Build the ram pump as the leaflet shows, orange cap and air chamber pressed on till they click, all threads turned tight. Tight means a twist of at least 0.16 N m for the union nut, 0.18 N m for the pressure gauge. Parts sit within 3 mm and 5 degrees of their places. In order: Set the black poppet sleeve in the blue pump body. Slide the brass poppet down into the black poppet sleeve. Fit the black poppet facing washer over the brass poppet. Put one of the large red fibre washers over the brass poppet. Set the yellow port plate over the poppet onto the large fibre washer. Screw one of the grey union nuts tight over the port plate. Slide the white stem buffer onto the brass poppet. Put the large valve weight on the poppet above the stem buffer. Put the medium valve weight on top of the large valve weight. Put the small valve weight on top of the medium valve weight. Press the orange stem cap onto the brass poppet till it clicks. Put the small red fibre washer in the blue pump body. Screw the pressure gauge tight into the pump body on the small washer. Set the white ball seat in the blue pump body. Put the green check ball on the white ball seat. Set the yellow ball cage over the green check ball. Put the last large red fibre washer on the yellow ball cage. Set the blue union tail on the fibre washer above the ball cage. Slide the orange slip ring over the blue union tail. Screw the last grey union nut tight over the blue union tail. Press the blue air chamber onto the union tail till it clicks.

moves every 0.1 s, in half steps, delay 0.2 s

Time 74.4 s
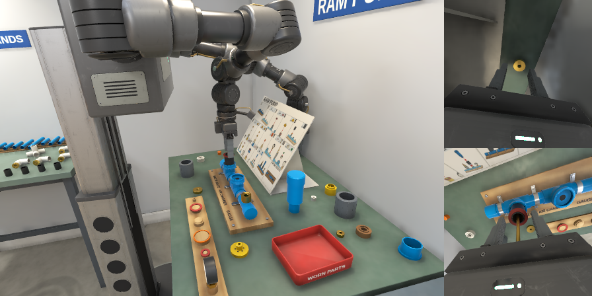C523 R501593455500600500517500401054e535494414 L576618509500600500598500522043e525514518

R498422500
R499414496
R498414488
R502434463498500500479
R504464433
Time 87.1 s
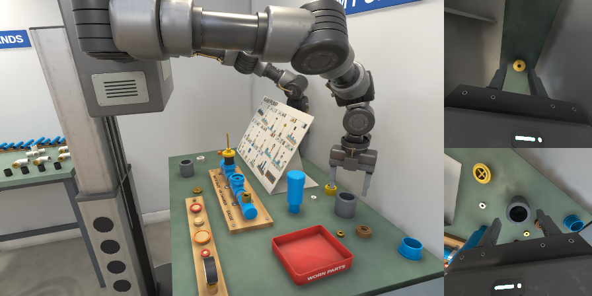C523 R586605403500600500584500446074e545501372 L576618509500600500598500522043e525514518

hold
R500516500
R498530498e494534501
R498536498
R500530498500500500478
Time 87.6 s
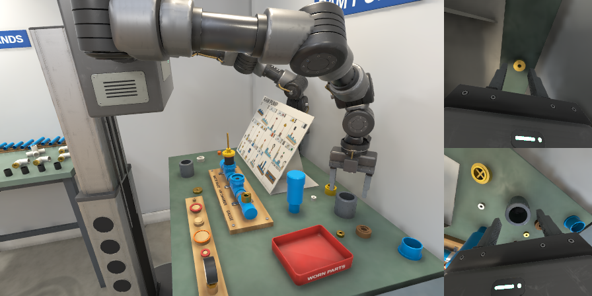C523 R586607403500600500584500446074e544502373 L576617509500600500598500522043e525514518

R500518500
hold
R498500500
hold
hold
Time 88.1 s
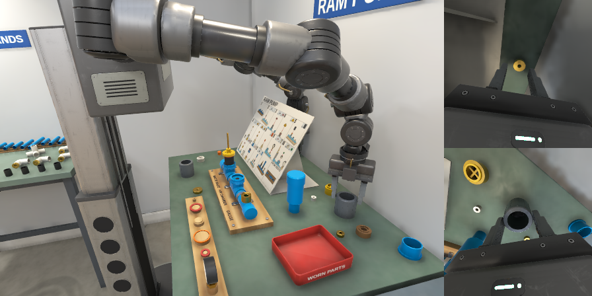C523 R586613403500600500584500446057e543508374 L576618509500600500598500522043e525514518

R500496500
R500480500500500500494
R498456502500498500500
R491428505500482500500
R479406511500464500500
R465398520500450500500
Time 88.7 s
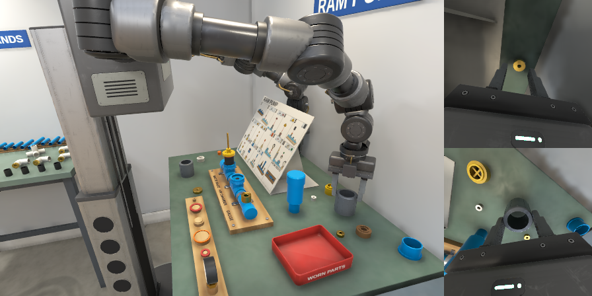C523 R586609403500600500585500447057e544505372 L577618509500600500598500522043e525514518

R450402530500440502500
R437410536500432502500
R429418541500430502500
R420428547500426502500
R415436551498422502500
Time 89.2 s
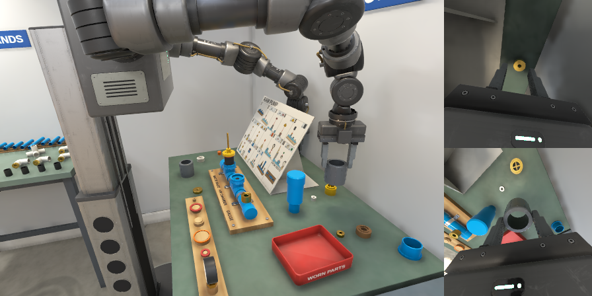C523 R576585409501600500599500489057e545484366 L576618509500600500598500522043e525514518

R411444554498422500500
R409450554500422500500
R407456555500420502500
R405462555500420502500
R404466557500422502500e481456562
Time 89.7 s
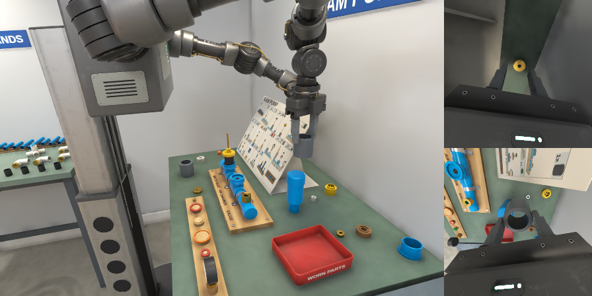C523 R555569422501600500585499553057e543467370 L576618509500600500598500522043e525514518

R404468557500424500500
R404472559500426500500
R400474560500426502500
R402478557498430502500
R402482557500434500500
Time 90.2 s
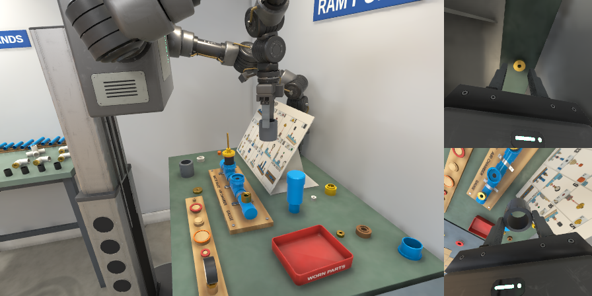C523 R531560437501600500530500595057e538457385 L576618509500600500598500522043e525514518

R405488557500442500500
R411492552500452500500
R431500539500472502500
R457504525500490502500
R481504511
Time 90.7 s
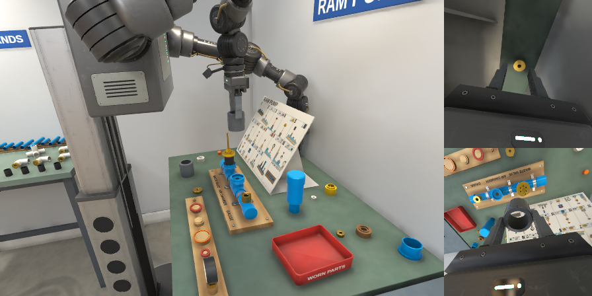C523 R506556452500600500476500597057e530452406 L576618509500600500598500522043e525514518

R494502503500500500500
hold
hold
hold
R500506500
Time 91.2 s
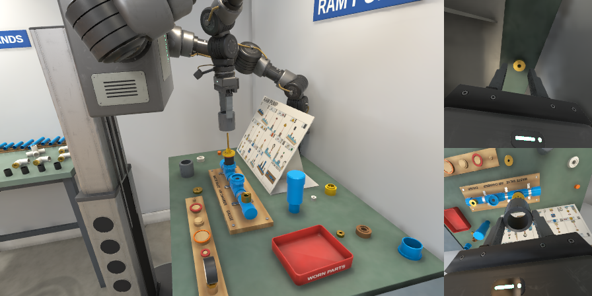C523 R501557455500600500471500596057e527453412 L577618509500600500598500522043e525514518

R500512498
R500512498
R500512500
R500522500
R500536500e504524512
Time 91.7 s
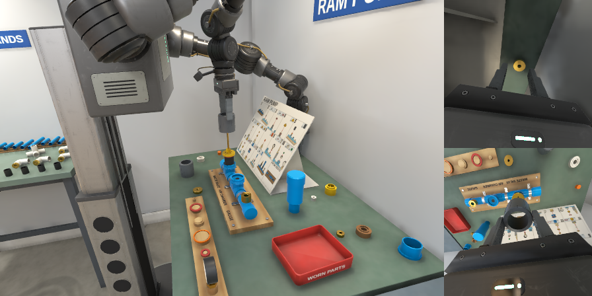C523 R501559455500600500471500596057e528454412 L576618509500600500598500522043e525514518

R500552500e505536517
R500564500
R500566500
R500560500
R500544500
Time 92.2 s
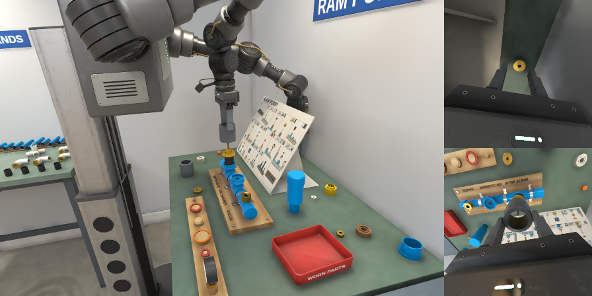C523 R501569455500600499471500596057e529462416 L576617509500600500598500522043e525514518

R500532498e510540500
R500530498e517550491
R500536500e517562491
R500544500e513564494
R498546500e506562499
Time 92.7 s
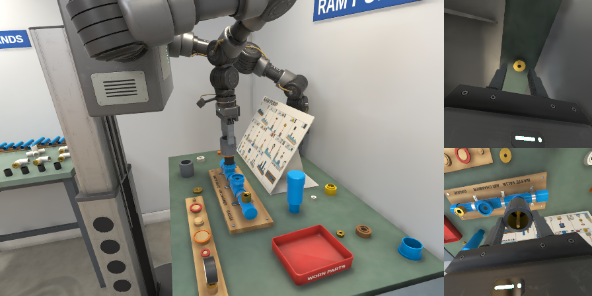C523 R501581455500600500471500596057e532475417 L576617509500600500598500522043e525514518

R498538500e506546497
R498524500502508500500e507540491
R500510500502546500500e506538489
R500504500500588500500e508536485
R498502498500612500500
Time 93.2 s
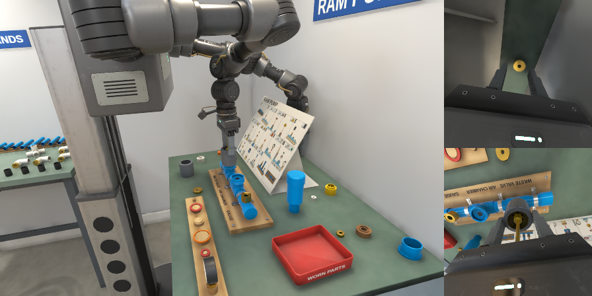C523 R501591455500600500473500596058e534489416 L576618509500600500598500522043e525514518

R498502498500618500500
R498502498500618500500e503512493
R498502498500618500500
R500502498500620500500
R500502498500620500500
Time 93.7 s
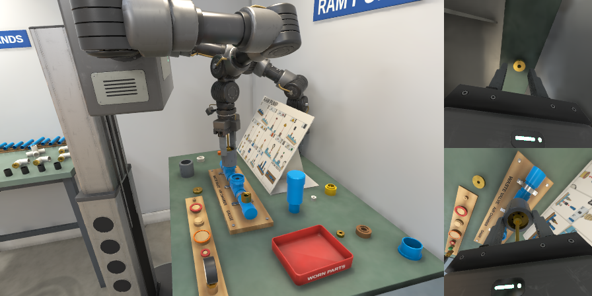C523 R501591455500600500559500580057e535495413 L576618509500600500598500522043e525514518

R500502498500620500500e502504498
R500502498500618500500e500492502
R500502498500618500500
R500502498500618500500e500498500
R500502498500620500500e499494504
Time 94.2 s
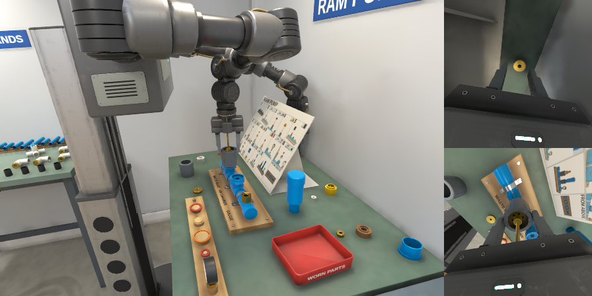C523 R501591455500600500599500489057e535498412 L576618509500600500598500522043e525514518

R500502498500618500500
R500502498500618500500e501510496
R500502498500618500500
R500502498500618500500e500496500
R500502498500616500500e499490504
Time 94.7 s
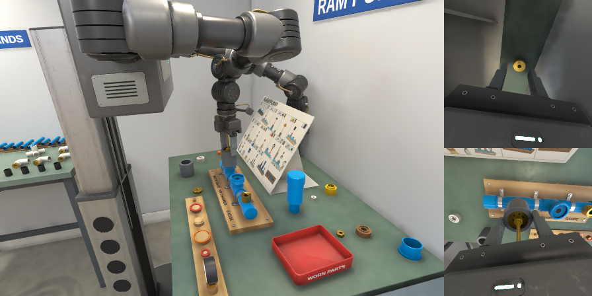C523 R501591455500600500539500408057e535498412 L576618509500600500598500522043e525514519

R500502498500616500500
R498502498500618500500e500510498
R498502498500618500500e499492504
R498502498500618500500
R498502498500618500500e500504500
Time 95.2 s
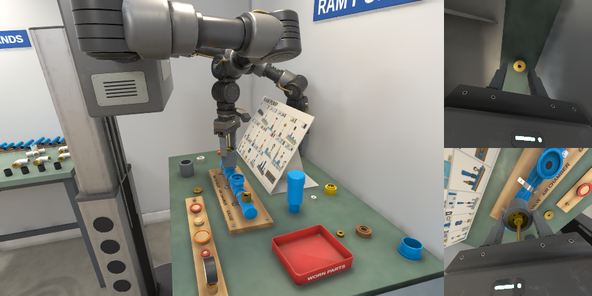C523 R501591455500600500441500420057e535499412 L576618509500600500598500522043e525514518

R498502498500618500500e499494504
R498502498500618500500
R498502498500608500500
R498502498500570500500
R498502498500530500500
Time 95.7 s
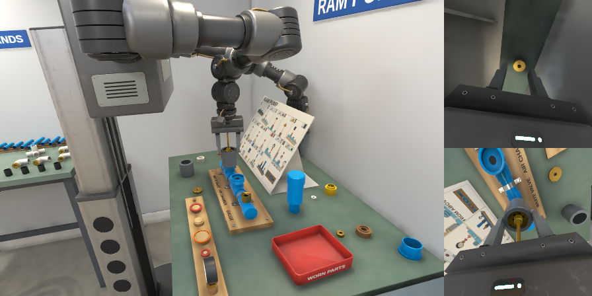C523 R501592455500600500401500512057e535498412 L576618509500600500598500522043e525514519

hold
hold
R500500500500500500500
hold
hold
hold
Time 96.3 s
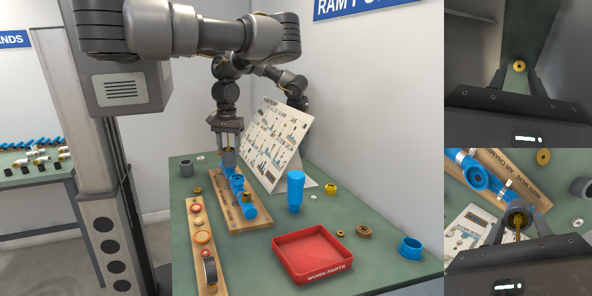C523 R501592455500600500410500543057e535500411 L576618509500600500598500522043e525514519

R500500498500452500510
R500502498500406500500
R498504498500386500500
R498502500500386500500e496480511
R500500500500386500500
R500500500500388500500
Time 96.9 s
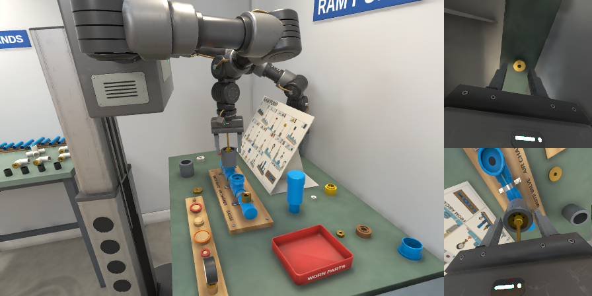C523 R501592455500600500400500492067e535498412 L576618509500600500598500522043e525514519

R500500500500386500500e496476511
R500500500500384500500e497492507
R500500500500384500500
R500500500500386500500
R500498500500386500500e501500496
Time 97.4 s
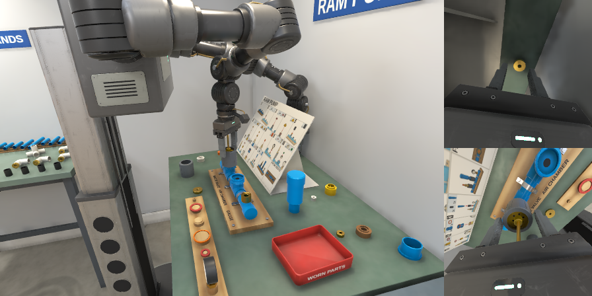C523 R501592455500600500454500411067e534493414 L576618509500600500598500522043e525514518

R500500500500386500500e503510493
R500500500500386500500
R500500500500386500500e498500502
R500500500500386500500e503506493
R500502498500386500500
